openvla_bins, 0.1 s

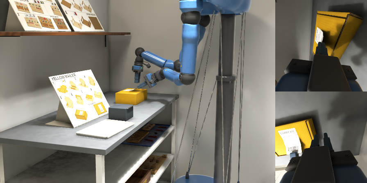R -5 -79 2695, -10 97 20, 35 -15 92, 20. L 12 -35 2546, -81 44 38, 47 88 -3, 0. Base. Camera 492, 0 -99 -16

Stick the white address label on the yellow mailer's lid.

128 128 128 128 128 128 54 129 131 128 128 128 128 0 128 128 128
